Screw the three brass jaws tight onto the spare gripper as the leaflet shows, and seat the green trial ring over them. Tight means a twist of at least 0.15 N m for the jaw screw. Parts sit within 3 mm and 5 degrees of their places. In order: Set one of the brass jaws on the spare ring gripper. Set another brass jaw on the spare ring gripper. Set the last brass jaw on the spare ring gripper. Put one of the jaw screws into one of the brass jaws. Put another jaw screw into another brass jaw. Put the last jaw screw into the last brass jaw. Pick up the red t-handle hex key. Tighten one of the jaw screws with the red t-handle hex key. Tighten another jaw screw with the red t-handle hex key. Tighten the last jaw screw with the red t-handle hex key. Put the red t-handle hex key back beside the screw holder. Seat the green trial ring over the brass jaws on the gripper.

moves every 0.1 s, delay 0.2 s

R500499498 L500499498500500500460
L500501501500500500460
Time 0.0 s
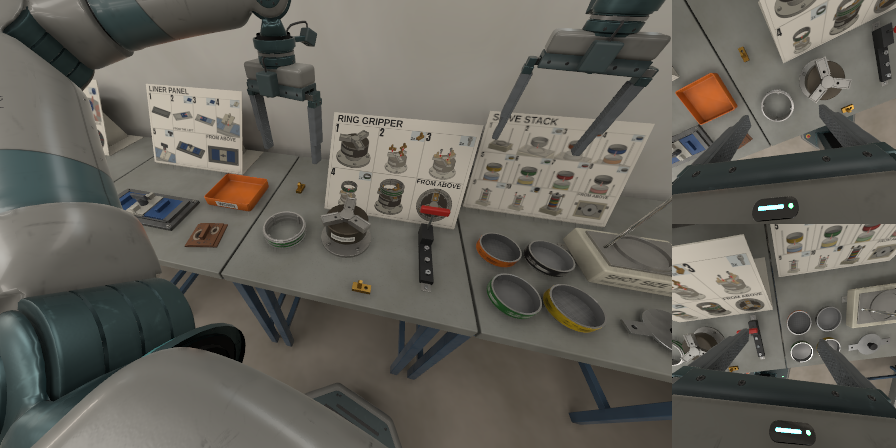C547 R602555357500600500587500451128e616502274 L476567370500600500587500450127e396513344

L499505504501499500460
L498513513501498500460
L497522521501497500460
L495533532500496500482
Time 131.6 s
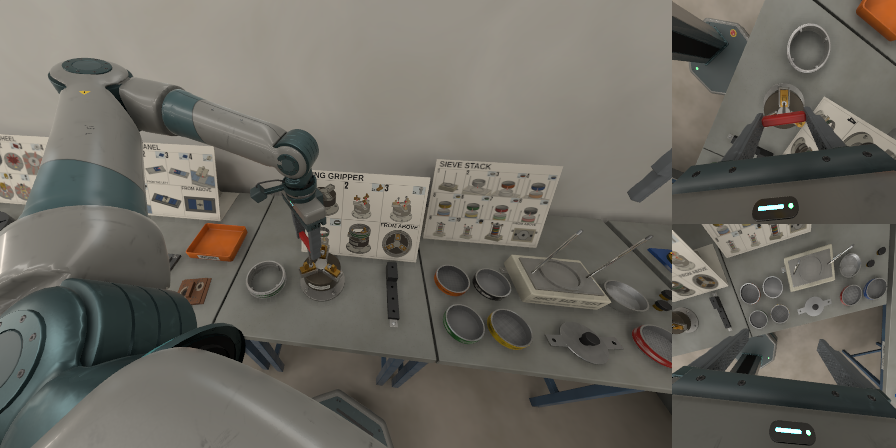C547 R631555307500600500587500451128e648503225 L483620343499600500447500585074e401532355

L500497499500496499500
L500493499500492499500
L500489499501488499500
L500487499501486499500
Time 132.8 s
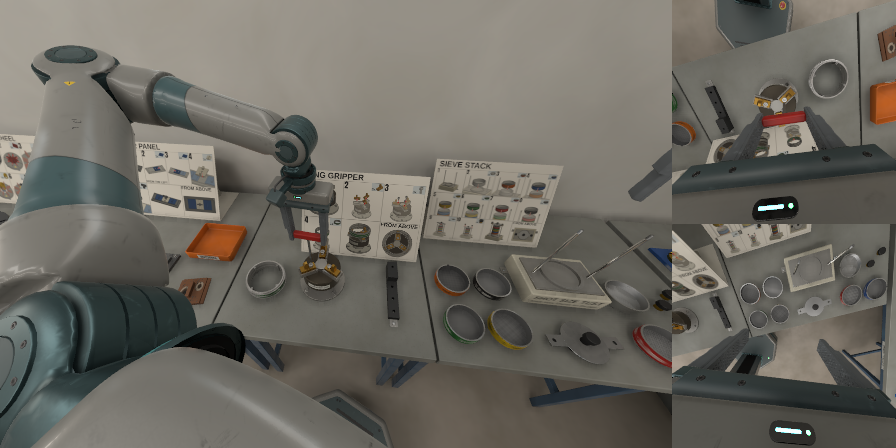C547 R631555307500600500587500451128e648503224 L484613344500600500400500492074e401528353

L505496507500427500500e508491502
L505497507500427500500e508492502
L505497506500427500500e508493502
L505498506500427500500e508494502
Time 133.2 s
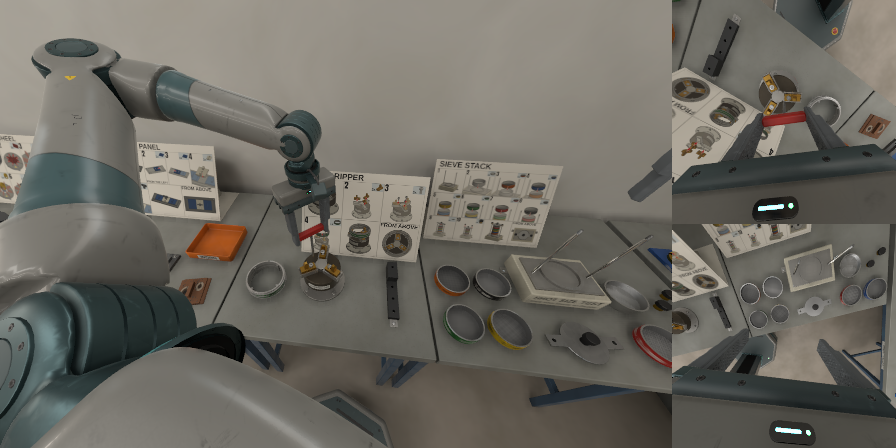C547 R631555307500600500587500451128e648503224 L485612346500600500430500428074e403525354

L506498507500426500500e509495503
L506499507500426500500e509494503
L506499507500426500500e509494503
L505500507500427500500e508494502
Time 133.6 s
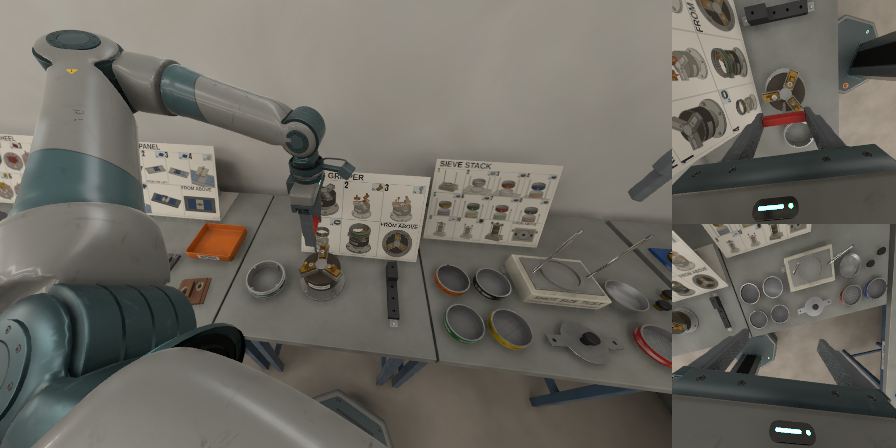C547 R631555307500600500587500451128e648503224 L487612349500600500506500400074e405523354

L505501507500427500500e508494502
L505501506500427499500e508493501
L505501506501427499500e507503504
L504502506500429500500e505508505
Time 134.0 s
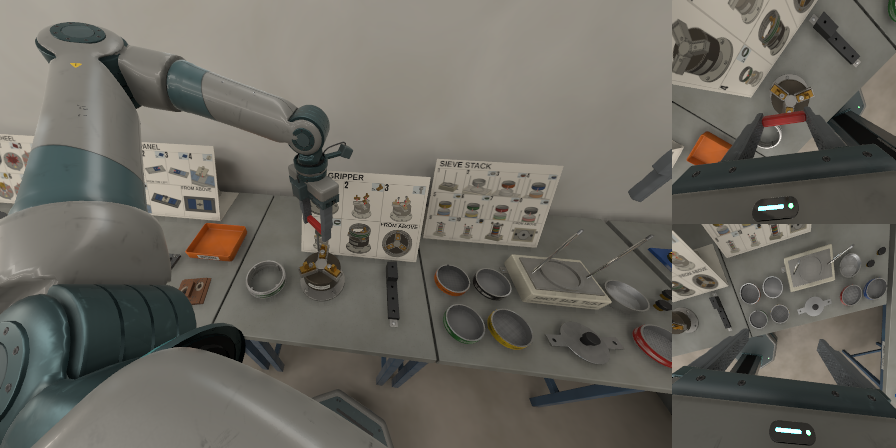C547 R631555307500600500587500451128e648503224 L489612351500600500577500437074e407521354

L504503505500436500500
L503504504500446499500
L502503502500458499500
L501502500500469499500
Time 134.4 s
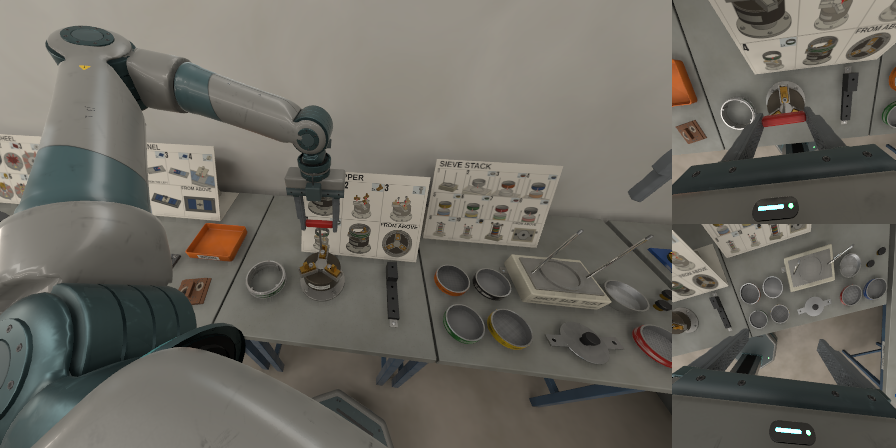C547 R631555307500600500587500451128e648503224 L491614353500600500599500512074e409523356

L500501499500481500500
L499500499500490500500
hold
hold
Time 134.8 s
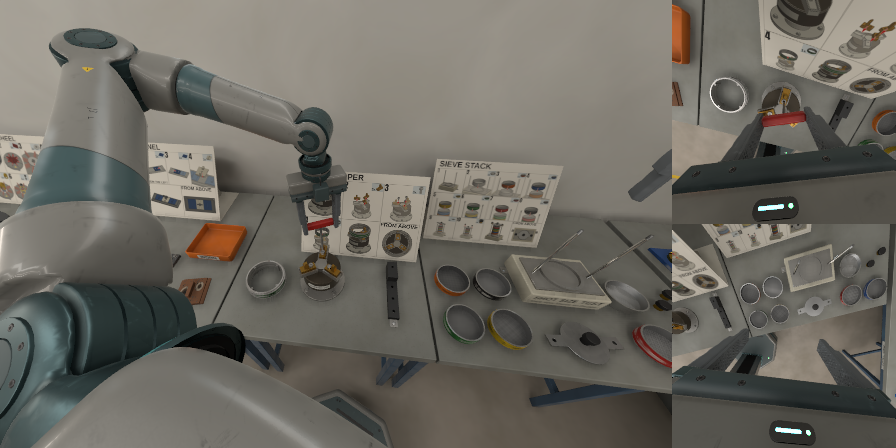C547 R631555307500600500587500451128e648503224 L491614354500600500594500533074e409523356

L500499499
hold
L500501499
L499505499
L499508499
L499511499
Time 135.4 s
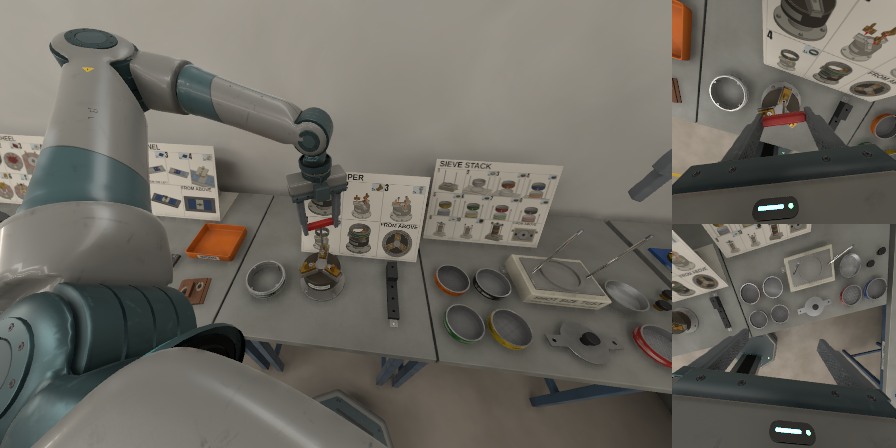C547 R631555307500600500587500451128e648503224 L491615354500600500594500534074e409524356

L499509499501511500500
L500506499501532500500e505503503
L500504499501552500500e504502502
L500501499500564501500e504501502
